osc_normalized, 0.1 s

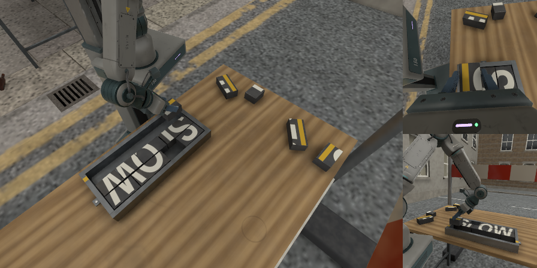R 351 -201 115, 17 62 -76, 97 -26 0, 53. Base. Camera 715 -597 698, -28 48 -83, 88 47 -2

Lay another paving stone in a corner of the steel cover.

[-0.003, 0.001, -0.029, 0.000, 0.007, -0.006, 0.26, 0.000, 0.000, 0.000]
